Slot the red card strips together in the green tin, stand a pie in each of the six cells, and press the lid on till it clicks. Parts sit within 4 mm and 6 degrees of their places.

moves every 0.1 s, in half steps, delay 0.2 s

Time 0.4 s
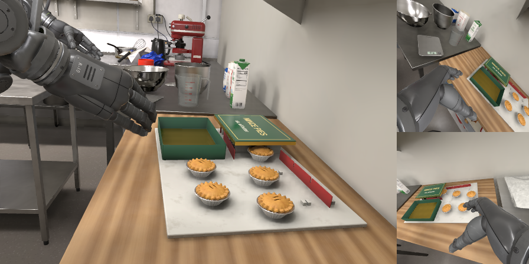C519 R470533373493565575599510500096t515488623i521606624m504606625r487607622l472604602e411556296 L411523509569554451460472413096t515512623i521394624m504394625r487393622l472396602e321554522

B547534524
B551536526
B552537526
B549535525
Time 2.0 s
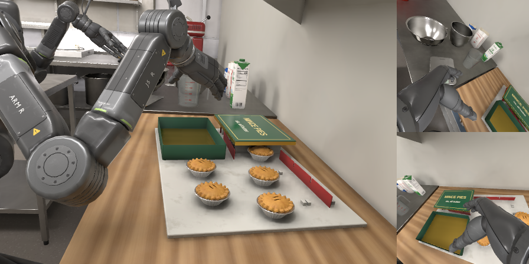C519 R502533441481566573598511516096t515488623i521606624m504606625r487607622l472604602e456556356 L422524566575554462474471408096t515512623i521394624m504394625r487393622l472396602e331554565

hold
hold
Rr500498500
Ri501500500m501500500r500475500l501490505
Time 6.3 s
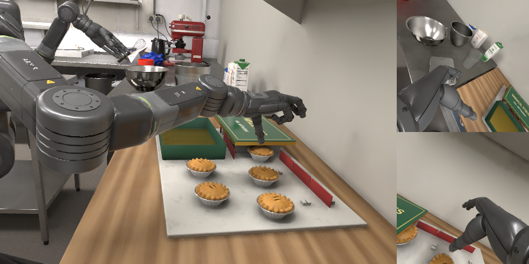C519 R556554429556578528578439515096t515490624i523600625m506604625r490540566l479539560e462535348 L422524566575553462474471408096t515512623i521394624m504394625r487393622l472396602e331554565

R537526504493500534500t500512500i501489500m500488500
R537526504493500534500t500512500i500489500m500488500
R536526505493500534500t500513500i500489500m500488500
R536526505493500534500t500511500i500488500m501488500
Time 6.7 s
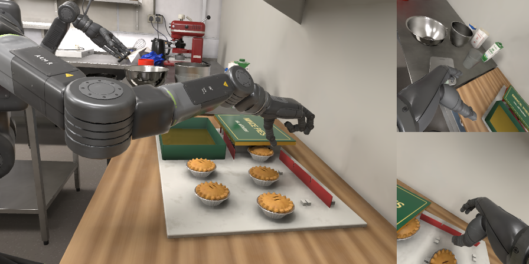C519 R563560429536590524590460517064t515507624i524584626m506587625r490540566l479539560e468532355 L423524566575554462474471408096t515512623i521394624m504394625r487393622l472396602e331554565

R531524504493500534500t500510500i500488500m501488500
R529522504494500530500t500509500m500488500
R526526504497498519500t500509500i500494500m500495500
R527532503t500505500i500496500m500494500
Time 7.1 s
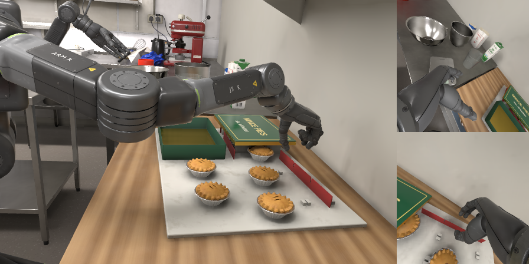C519 R569567430512597520597485518036t515520624i524569626m507572625r490540566l479539560e475530368 L423524566575554462474471408096t515512623i521394624m504394625r487393622l472396602e331554565

R528532501t500504500
R523528502t500502499i500497499m500498499l500501499
R513516501t501511497i499495498m500495498r500500498l500501498
Rt500501500i500499500m500499500r501500500l500500499
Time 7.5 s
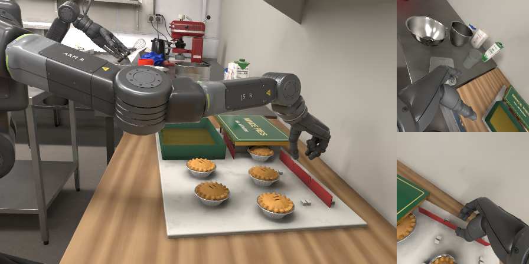C519 R575573431506598520598490519022t515527624i524564626m507565625r490540566l479539560e479531379 L423524566575554462474471408096t515512623i521394624m504394625r487393622l472396602e331554565

Rt500506499i500498499m500497499r500500499l501500499
Rt500509498i499496499m499495499r500500497l501500497
Rt499497501i500503501m500502501r500500501l500500501
Rr500500502
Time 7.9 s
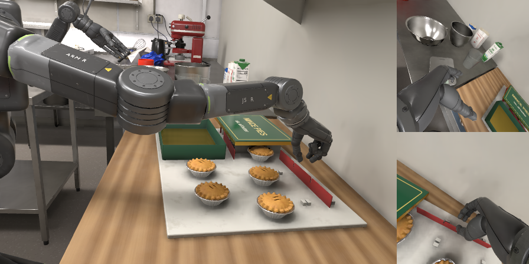C519 R576575431506598520598490519013t516534623i523561624m506562624r490540565l479539559e480531381 L423524566575554462474471408096t515512623i521394624m504394625r487393622l472396602e331554565

R497506497r500500502l500500502
R493520496
R491530495
R496530496
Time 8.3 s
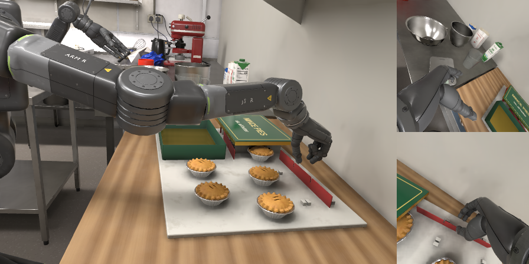C519 R576576431506598519598490519020t514530624i524564626m507564625r490540566l479539559e479532381 L423524566575554462474471408096t515512623i521394624m504394625r487393622l472396602e331554565

R497526497
R497524500
R497518500
R499508499
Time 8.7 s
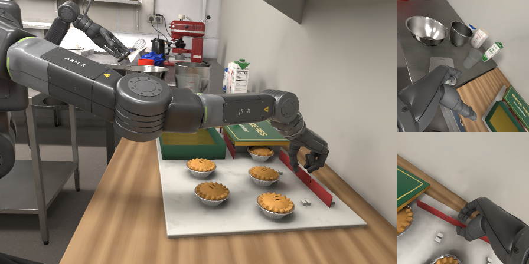C519 R575582431506598519598490519020t514529624i524564626m507564625r490540566l479539559e478534381 L423524566575554462474471408096t515512623i521394624m504394625r487393622l472396602e331554565

R500500500
hold
Rt501506500i500494500m500495500
R499496499
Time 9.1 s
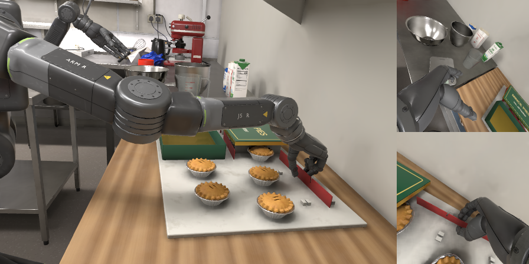C519 R575585431506598519598490519020t514529624i524564626m507564625r490540566l479539559e478536381 L423524566575554462474471408096t515512623i521394624m504394625r487393622l472396602e331554565

Ri500493500m500494500
Rt500505500i500493500m500494500
Ri500493500m500494500
Rt500504500i500494499m500494500
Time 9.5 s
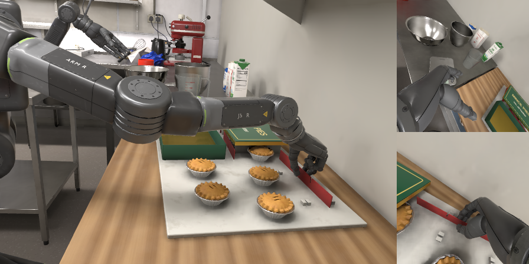C519 R575585431506598519598490519008t515535624i524557626m507558626r490540566l479539559e478536381 L423524566575554462474471408096t515512623i521394624m504394625r487393622l472396602e331554565

Rt500505500m500495500
Rt500508497i499494498m499496498
Rt503525489i496487495m499490493r500501498l500500498
Rt505538478i494480490m498483488r500500497
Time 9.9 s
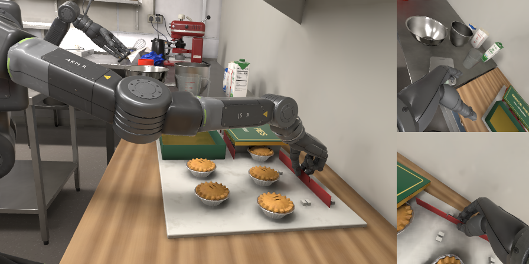C519 R575585431506598519598490519000t515538625i524552626m507552626r490540566l479539559e478536381 L423524566575554462474471408096t515512623i521394624m504394625r487393622l472396602e331554565

Rt506541474i494477488m498481487r500500497l501500497
Ri494476487m497480487r500500497
Rr500500497l501501498
Rr500500497l501501498
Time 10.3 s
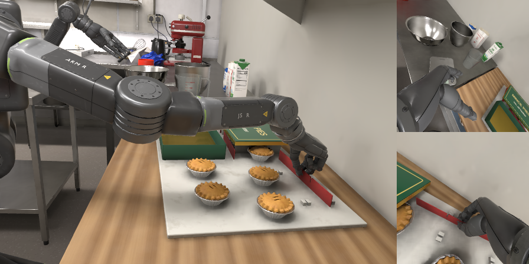C519 R575585431506598519598490519000t515541624i523551626m506551625r490540563l479539557e478536381 L423524566575554462474471408096t515512623i521394624m504394625r487393622l472396602e331554565

Rr500500497l500500498
R498494496t505534481i495480490m498484490l500500498
R500486492t504527487i496484493m499487493r500501497l500500498
R502474486t502520492i497488495m499491496l500501498
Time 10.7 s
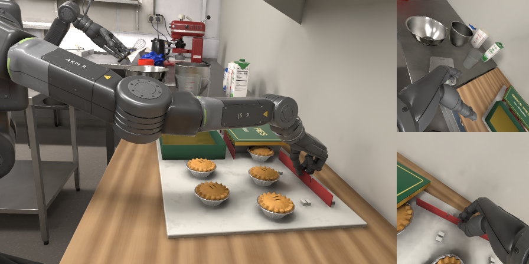C519 R575585431506598520598490519000t515541623i523551626m506551625r490540559l479540554e478536381 L423524566575554462474471408096t515512623i521394624m504394625r487393622l472396602e331554565

R502466480t502513495i497491496m501494497r499501498l500501498e502480486
R501450482t501510496i497493497m503495497r499501498
R498428490t501508497i499494498m500496498l500501499
R485422508t500507498m500497499r500502499
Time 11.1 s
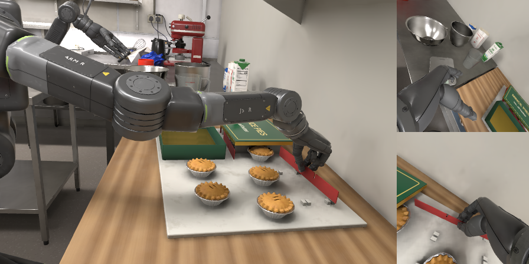C519 R576579427506598519598490519000t515540624i523551626m506552625r490541557l479541552e478534379 L423524566575554462474471408096t515512623i521394624m504394625r487393622l472396602e331554565

R462434527t500506498i499495498m499498499r500501501
R436460547t500506499i499496499m500498499r500500502l501500501
R421482558t500505499i499498499r500499503l501499502
R412496564l500499503e490504475
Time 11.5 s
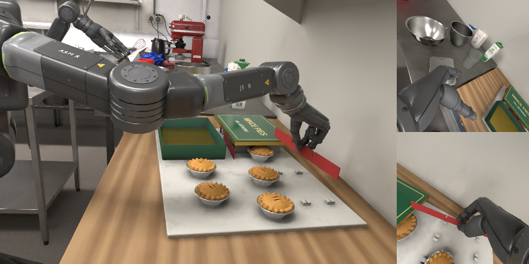C519 R571565431507598520598489519000t515538624i524551626m506552626r490542556l478542551e478529375 L423524566575554462474471408096t515512623i521394624m504394625r487393622l472396602e331554565

R411498565m500498499r500500502e494504483
R411498565t501505498r500500502l500499502e497506494
R410500567i501501500e500508503
R410498567r500499502
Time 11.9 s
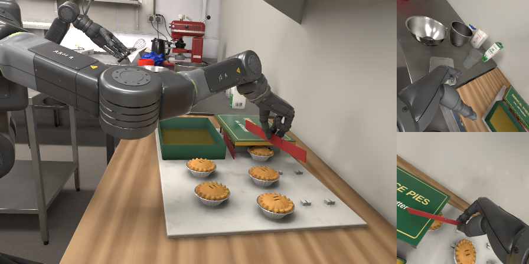C519 R553564444507598519598489519000t514537625i523549625m507553626r490542559l478541554e476529369 L423524566575554462474471408096t515512623i521394624m504394625r487393622l472396602e331554565

R411498565l501500501
R411498565499500501500
R411500565
R411500565
